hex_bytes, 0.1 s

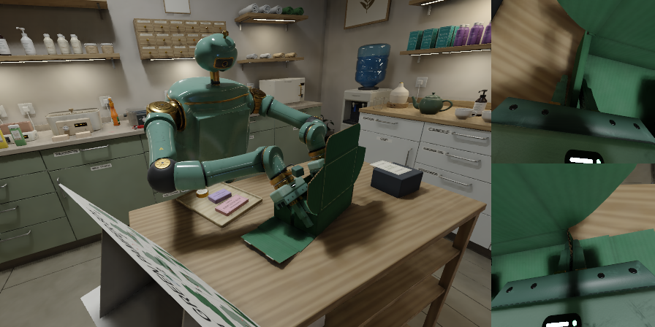R 155 401 527, 48 73 -48, -70 0 -71, 2. L 283 411 713, 31 90 -32, -72 0 -69, 22. Camera 444, -2 38 92, 100 5 0

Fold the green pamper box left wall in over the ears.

8007FF800800800800FF67FD8007F7800800800CCA
